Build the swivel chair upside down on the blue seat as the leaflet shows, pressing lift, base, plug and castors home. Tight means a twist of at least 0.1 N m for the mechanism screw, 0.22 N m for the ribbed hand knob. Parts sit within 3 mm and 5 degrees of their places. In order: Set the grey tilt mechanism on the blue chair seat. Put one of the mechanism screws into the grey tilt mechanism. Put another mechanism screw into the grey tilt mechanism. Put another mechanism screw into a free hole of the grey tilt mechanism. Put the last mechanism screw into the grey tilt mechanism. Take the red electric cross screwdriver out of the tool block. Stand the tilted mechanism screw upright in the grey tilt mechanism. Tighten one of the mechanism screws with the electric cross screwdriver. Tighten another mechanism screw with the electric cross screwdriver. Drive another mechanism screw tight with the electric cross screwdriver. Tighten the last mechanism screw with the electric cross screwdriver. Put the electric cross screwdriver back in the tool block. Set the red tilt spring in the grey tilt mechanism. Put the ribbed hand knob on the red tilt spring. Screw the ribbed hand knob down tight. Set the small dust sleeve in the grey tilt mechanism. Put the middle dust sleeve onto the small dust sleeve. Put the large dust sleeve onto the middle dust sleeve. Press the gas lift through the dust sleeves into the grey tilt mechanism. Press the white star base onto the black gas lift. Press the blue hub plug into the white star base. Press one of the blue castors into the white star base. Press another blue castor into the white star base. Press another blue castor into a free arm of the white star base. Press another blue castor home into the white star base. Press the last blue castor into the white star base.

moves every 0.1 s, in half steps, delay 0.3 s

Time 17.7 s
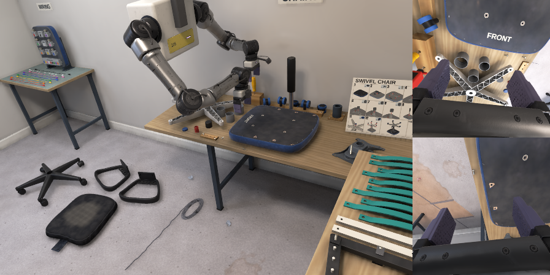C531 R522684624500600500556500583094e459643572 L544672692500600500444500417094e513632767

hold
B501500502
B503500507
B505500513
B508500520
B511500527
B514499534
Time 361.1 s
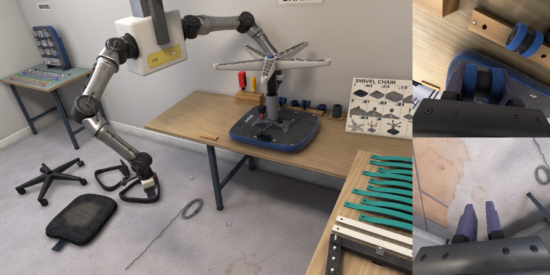C531 R402731525499600501463499593018e352626549 L581702724469595499584527454045e544604757

L543388496503516508500
L542388493501514503500
L542388493501512498500
L542388493500510494500
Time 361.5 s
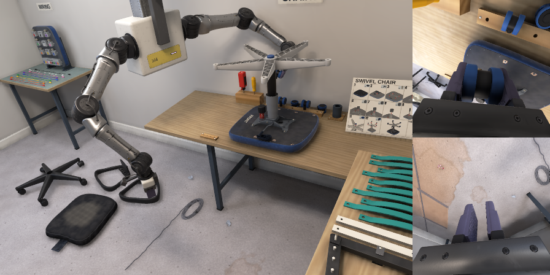C531 R402731525500600501463499593018e352626549 L589680723463593506577534445045e544599758

L542390491499508491500
L542390487498506488500e507478494
L542390482498502484500e508478490
L544392477497498480500e510482487
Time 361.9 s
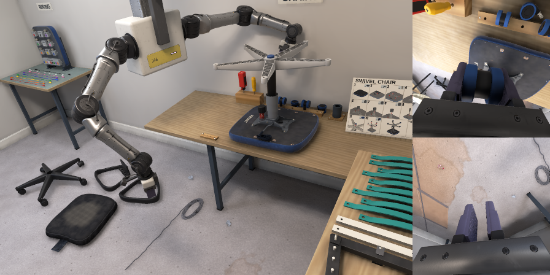C531 R402731525500600501463499593018e352626549 L598655721468594509573531439045e544595758

L547396469496492477500e514484480
L555404460493482474500e518482466
Re498500499 L564418454491472473500e520480461
L559448461492470477500
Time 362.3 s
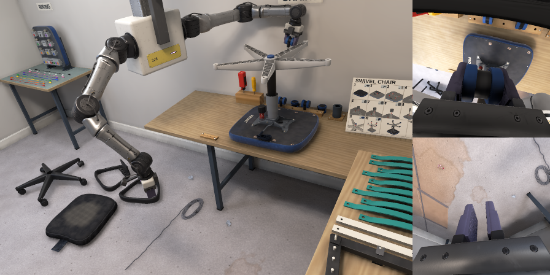C531 R402731525499600501463499593018e352625549 L608631716482598506578518440045e546590755

L545476473493474484500
L525494486497484492500
hold
hold
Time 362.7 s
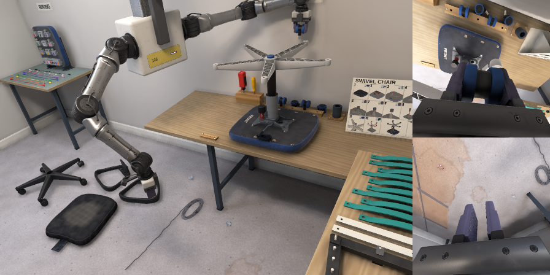C531 R402731525500600501463499593018e352625549 L620619708498600498590501457045e550587747

hold
L512502492
L523504486501500498500
L522508487
L513512494
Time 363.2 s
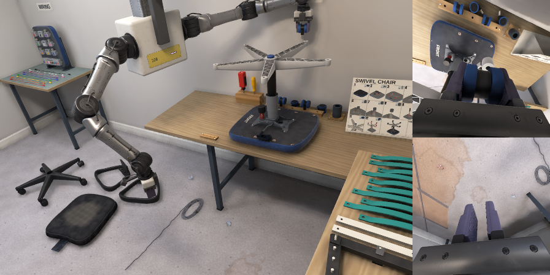C531 R402731525499600501463499593018e352625549 L621619707499600498591500460045e551587745

L505510498
hold
hold
hold
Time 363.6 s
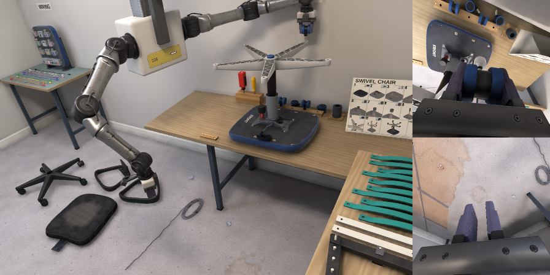C531 R402731525499600501463499593018e352625549 L625621705500600498591500460045e552587741

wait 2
L500502500
L500504500
L500508500
L500510500
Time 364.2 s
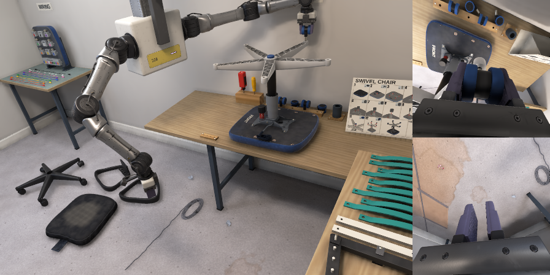C531 R402731525499600501463499593018e352625549 L625621705500600498591499460045e552587741

L500510500
L500510500
L500510500
L500508500
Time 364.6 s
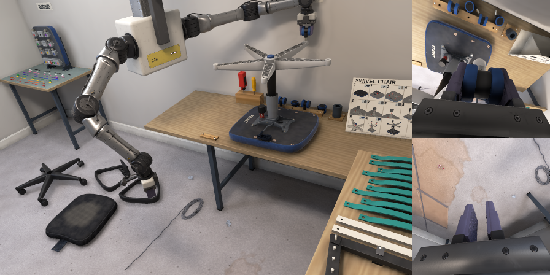C531 R402731525499600501463499593018e352625549 L625623705500600498591499460045e552588741

L500508500
L500508500
L500510500
L500510500
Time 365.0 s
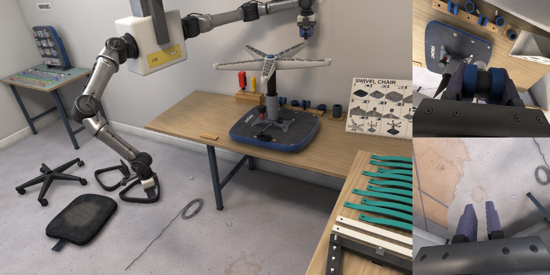C531 R402731525499600501463499593018e352625549 L625625705500600498591499460045e552589741

L500500500
hold
hold
hold
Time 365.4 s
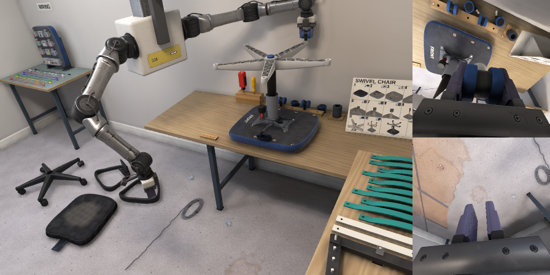C531 R402731525500600501463499593018e352625549 L625626705500600498591499460045e552589741

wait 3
L500506500
L500510500
L499516502
L499518502
hold
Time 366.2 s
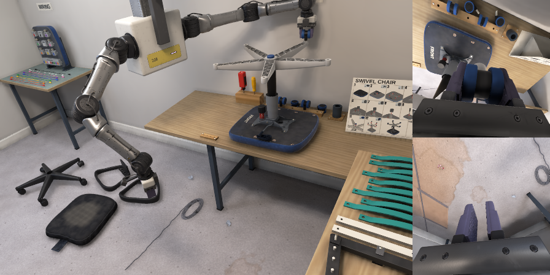C531 R402731525500600501463499593018e352625549 L625627705500600498591499459045e552589741

L497518501
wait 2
L498520499
L498522499
L497524501
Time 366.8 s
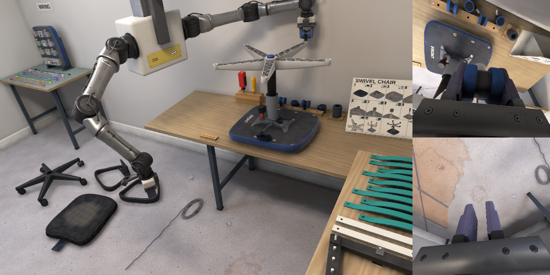C531 R403732525500600501463499593018e352625549 L625627705499600497591500459045e552589742

L497526501
hold
L498526499
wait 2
L497520501
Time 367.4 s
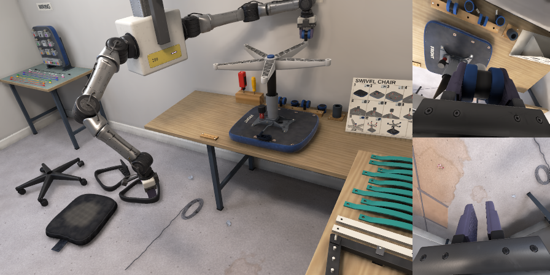C531 R403731525500600501463499593018e352625549 L625627705500600498591499459045e552590742

L497514501
L500510500
L500504500
L500498500
L500494500
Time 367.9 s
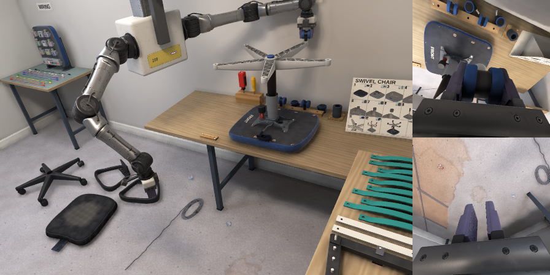C531 R402731525500600501463499593018e352625549 L625627705500600498591499459045e552590741

hold
hold
L502498501500500500500
hold
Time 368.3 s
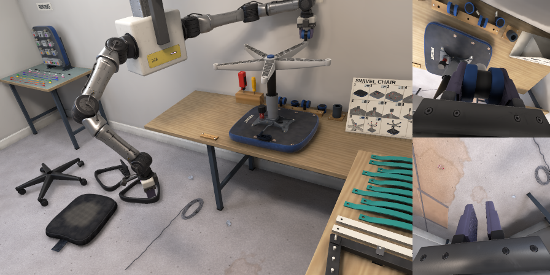C531 R402731525499600501463499593018e352625549 L625627705500600499591500459045e552589741

hold
hold
L502498501500500500500
hold
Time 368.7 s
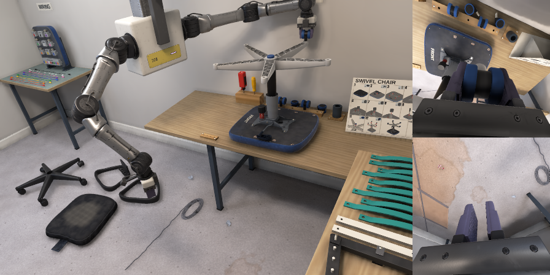C531 R402731525499600501463499593018e352625549 L625627705501600501591500459045e552589741

hold
hold
L502498501500500500518
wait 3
L500500500
hold
hold
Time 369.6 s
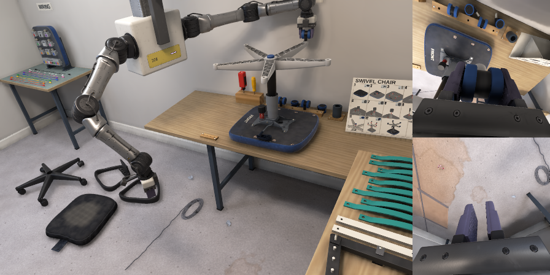C531 R402731525500600501463499593018e352625549 L625626705501600501591500459059e552589741

L499488502497500501500
L499466502495500502506
L501444498498504499500
L499428493503514497500
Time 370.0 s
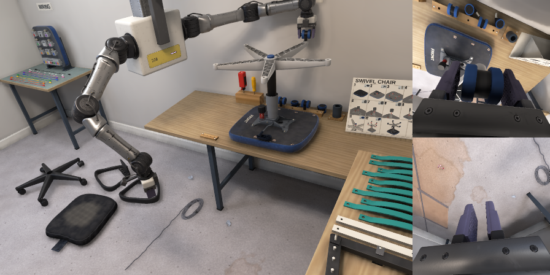C531 R402731525499600501463499593018e352625549 L625626705500600500591500459063e552589741

L483428484512526492500
L461438474522536487500
L432468481527536491500
L409504502526524500500
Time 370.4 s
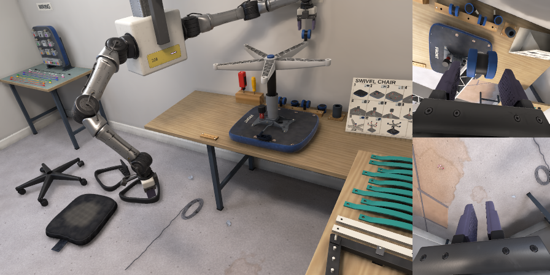C531 R402731525500600501463499593018e352625549 L622610703505600504584498446069e552585740

L409542524522514511500
L423570536515510521500
L439590538507508525500
L454600533501506524500
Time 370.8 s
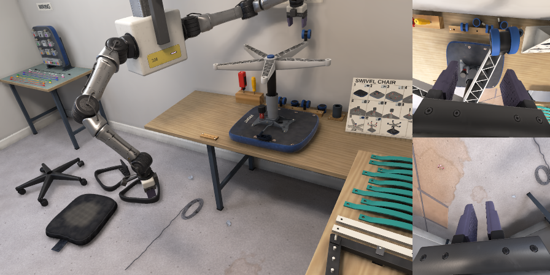C531 R402731525499600501463499593018e352625549 L604613704505598521574511433069e548587750

L467608528497504523500
L476610523495502517500
L483612515493502512500
L489612511490500509500
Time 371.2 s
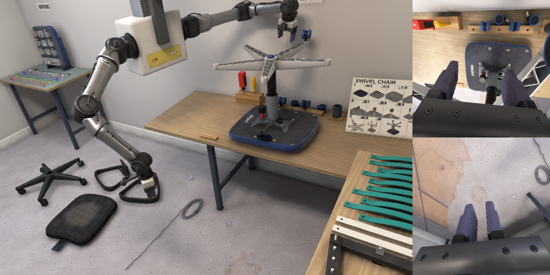C531 R402731525499600501463499593018e352625549 L595635711490597522568523430069e544591759

L493612506490498504500
L497612503489496500500
L501612503490492494500
L506612507489488489500
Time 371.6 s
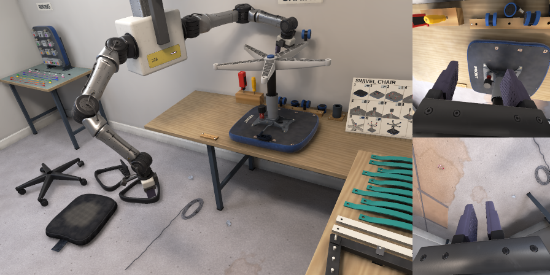C531 R402731525499600501463499593018e352625549 L593660713484598516567522429069e543594760

L508610512491484484500e506512491
L513608520494478476500
L516590524498476473500
L512568524498478478500
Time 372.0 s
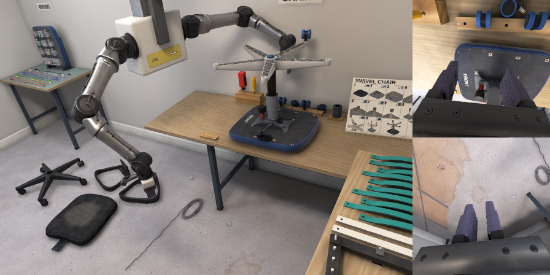C531 R402731525499600501463499593018e352625549 L594682715490599509574513434069e544598758

L509538516500484485500
L505514509
hold
hold
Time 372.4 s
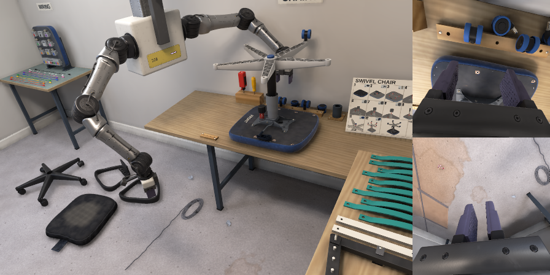C531 R402731525499600501463499593018e352625549 L597698719505600507584499446069e544601757

hold
R500506500 L500504500
R500518500e500518500 L500518500e500516500
R500534500e498534499 L500534500e500532500
R497546501e500546500 L500546500e500544500
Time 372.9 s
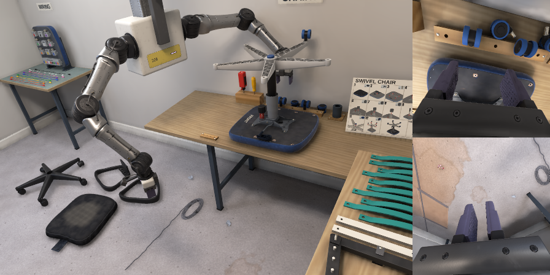C531 R402731525499600501463499593018e352626549 L597697719506600507584499446069e544601756

R498552499e504548501 L499552502e501546496
R500548500e504546501 L500548500e501544498
R503540499e500540500 L501540498e500540500
R503540499e500540500 L500542500e499540502
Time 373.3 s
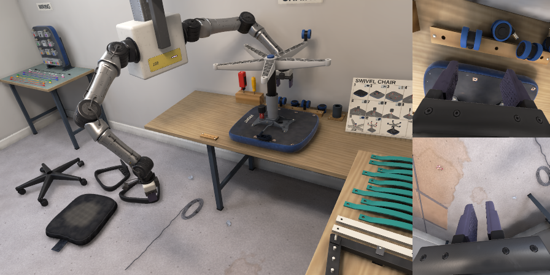C531 R402742525499600501463499593018e353635549 L597708720506600507584499446069e545610756

R500536500e498538499 L500538500e499540504
R500524500e492530499 L500524500e497532507
Re494514500
L500500500
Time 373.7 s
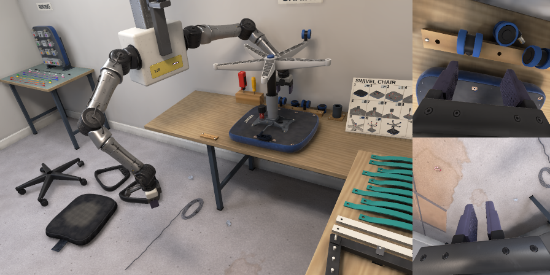C531 R402750525499600501463499593018e353644549 L597716719506600507584499446069e545619756

R500500500
hold
hold
L490512509501502498500
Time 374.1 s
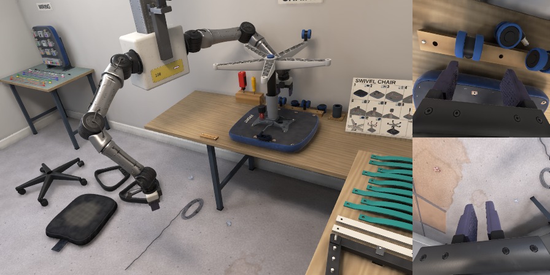C531 R402751525500600500463499593018e352646549 L597717719506600507584499446069e544621756

L480520518503504497500
L476522523503504497500
L477520519
L487512512501502498500
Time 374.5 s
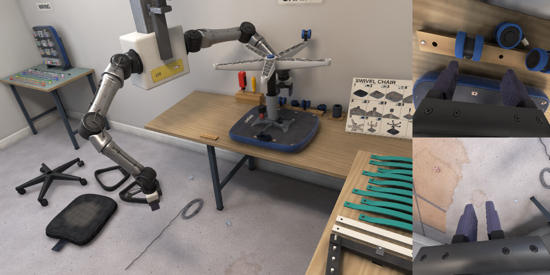C531 R402752525500600501463499593018e352646549 L596719721507599508584499445069e544621757

hold
hold
hold
L503512508493500506490
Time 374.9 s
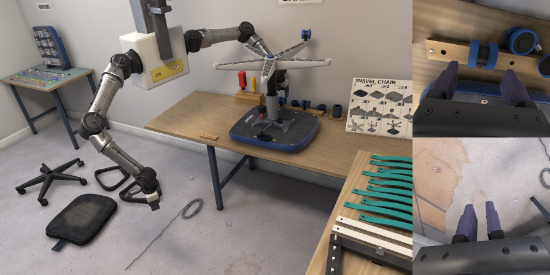C531 R402752525499600501463499593018e352646549 L592722724508599509583498444069e543621759

L509526514487500510500
L511536515485500511500
L511540511486502509500
L508540507
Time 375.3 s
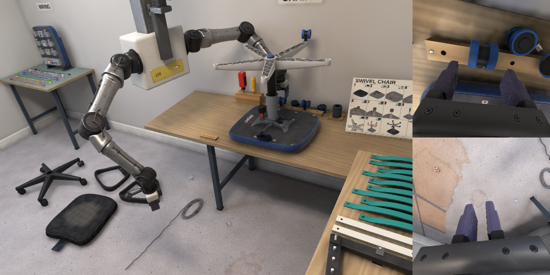C531 R402752525499600501463499593018e352646549 L592724725505600506583499444069e543622758

L502538501497500501500
L500532500
L500522500
L500510500
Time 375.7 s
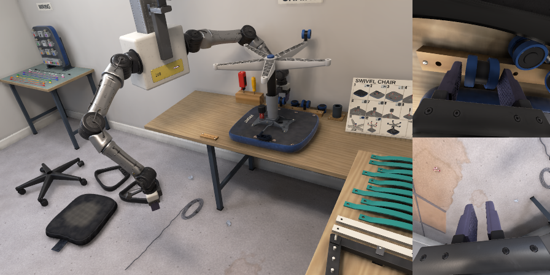C531 R402752525499600501463499593018e352646549 L594733727500600498582499443059e545627753

hold
hold
L500500500500500500460
L500500500500500500460
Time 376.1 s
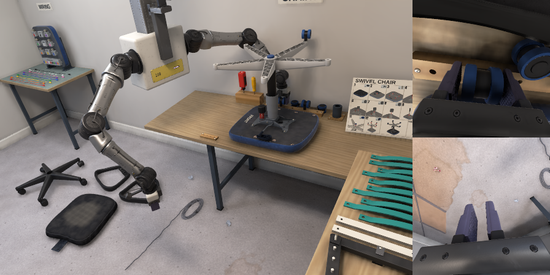C531 R402752525499600501463499593018e352646549 L594737727500600497582498443059e545629752

L500500500500500500460
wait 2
L500500500500500500460
L500500500500500500490
L500500500500500500490
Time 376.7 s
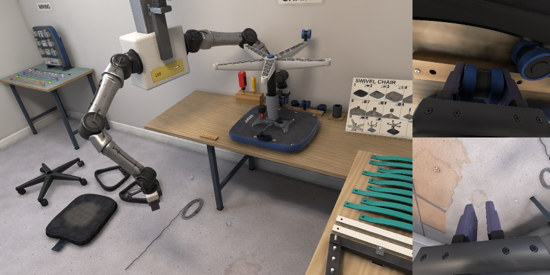C531 R402752525499600501463499593018e352646549 L594737727500600497582498443046e545629752

L500500500500500500490
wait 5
L500486500
L500468500
L503442497499502504500
L506420491497504507500
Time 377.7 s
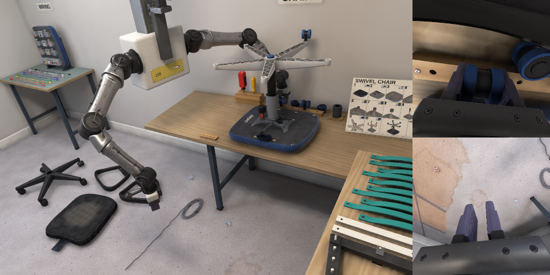C531 R402752525499600501463499593018e352646549 L594736727500600498582498443045e545628752

L509400484498504510500
L510392480497506512500
L509386478497508514500
L508386475497508512500
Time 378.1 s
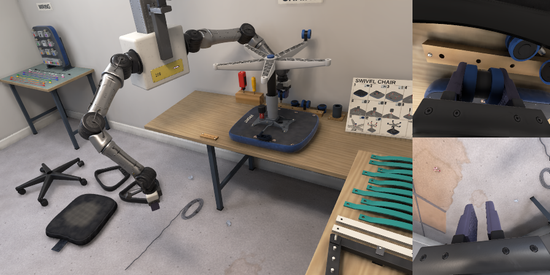C531 R402752525500600501463499593018e352646549 L595719725496600496581501442045e543621759

L509386473498508510500
L507386473498508510500
L505386472497506507500
L503388471499506504500
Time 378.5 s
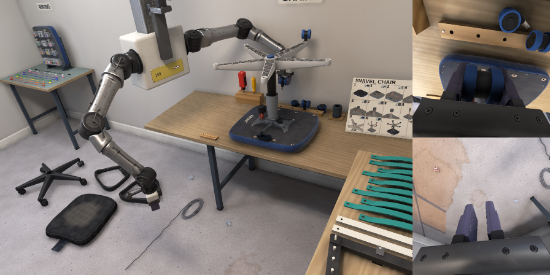C531 R402752525499600501463499593018e352646549 L597694720487599495577507437045e540615763

L501388470499508502500
L500388468499508502500
L499388465499508502500
L495390464500508500500
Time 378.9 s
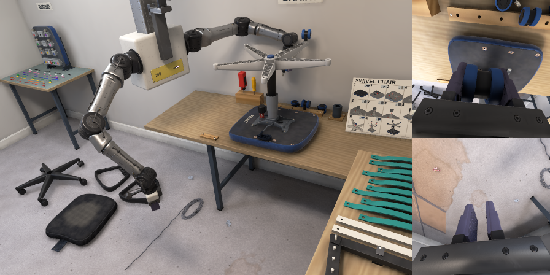C531 R402752525499600501463499593018e352646549 L597669714484598495573509433045e540612764

L491392462501508498500
L488392461501508496500
Re500502500 L483396457500508496500e517480473
L480400453500508496500
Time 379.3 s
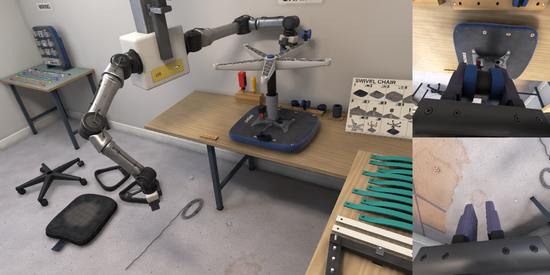C531 R402752525499600501463499593018e352646549 L596641705484599496569508428045e542610761

L478414457500508496500
L480436464500506496500
L481448467500506496500e508472480
L474444457502508494500e507454477
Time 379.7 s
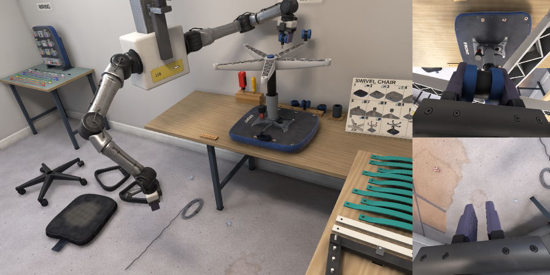C531 R402752525499600501463499593018e352646549 L592623697487599496565506424045e546606754

L463432442500510494500e507446471
L449432428500514494500e508446464
L442440419500514494500e512454455
L438458413500514494500e511462451
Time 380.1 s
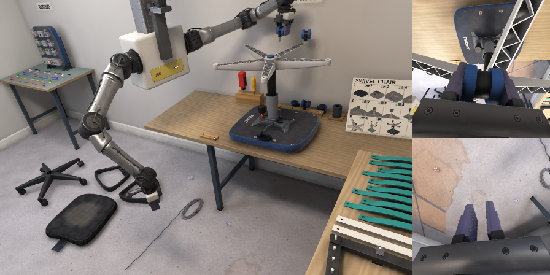C531 R402752525499600501463499593018e352646549 L585607685492600498559503420045e548598749

L435472409501514496500e512466444
L434484407501514498500e511468440
L435496405500516500500e511472435
L436506401500516500500e509474428
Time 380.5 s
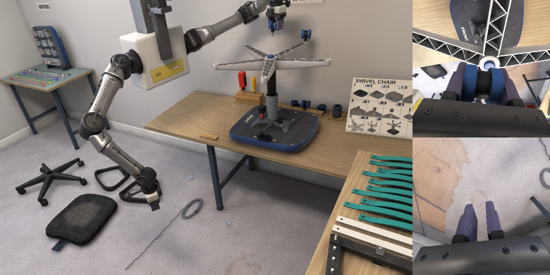C531 R402752525499600501463499593018e352646549 L570599665496600500551502414045e550588738

L438514402502514501500e508480426
L442520402501514503500e507482419
L447524401499516504500e504486415
L450528398499516504500e500490409
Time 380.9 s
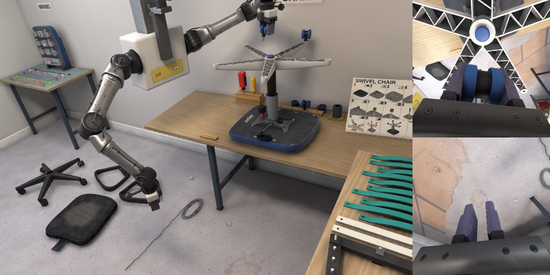C531 R402752525499600501463499593018e352646549 L558600647496600501541503409045e552583722

L455532396501516503500
L462534395499516502500
L471536394499516502500
L487538393497516501500
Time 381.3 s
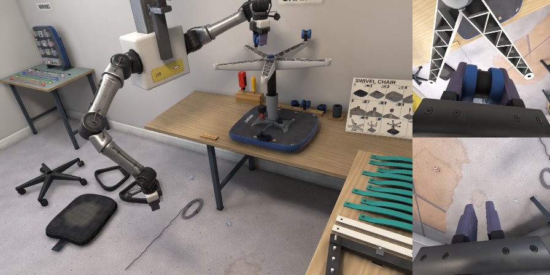C531 R402752525499600501463499593018e352646549 L547607624494600503530504405045e552580702

L504538392496518500500
L520534407494516498500e476512419
L531526433494514493500
L532514463494508493500
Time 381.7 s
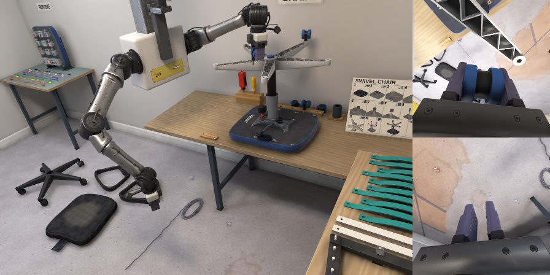C531 R402752525499600501463499593018e352646549 L543615601493600502518504402045e548583680

L519506486
hold
hold
hold
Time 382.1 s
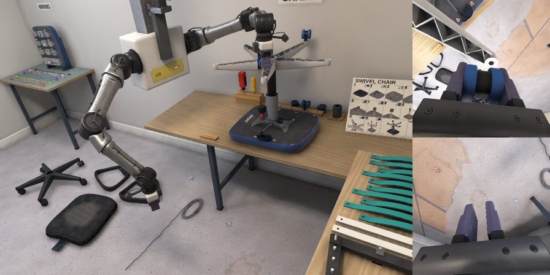C531 R402752525499600501463499593018e352646549 L548619591496600500511500401045e546585672

hold
hold
L502498501
hold
L502498501
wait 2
L508500486500500496500
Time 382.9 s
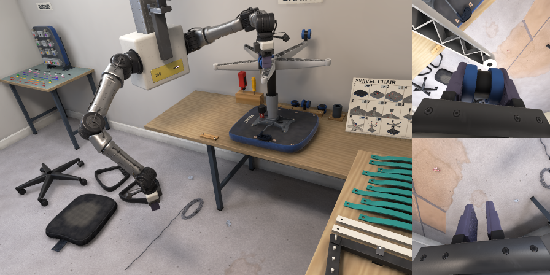C531 R402752525499600501463499593018e352646549 L548619591496600500511500401045e546585672

L515502474500500494500
L512508475502500494500
L508512486
L502510494499500497500
hold
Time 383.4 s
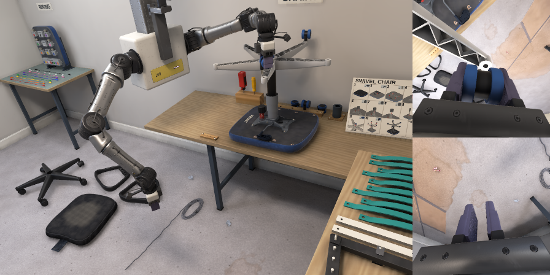C531 R402752525499600501463499593018e352646549 L550619587499600500511500401045e544585667

hold
hold
hold
L502502501
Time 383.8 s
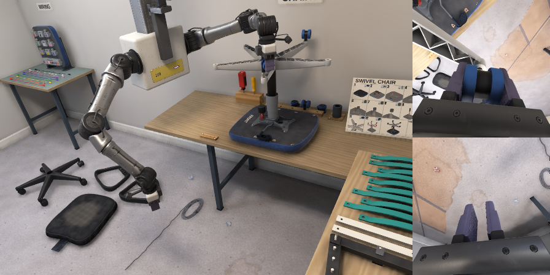C531 R402752525499600501463499593018e352646549 L551621586501600500511500401045e543586667

L502504501
L500506500
L501508498
L501510498
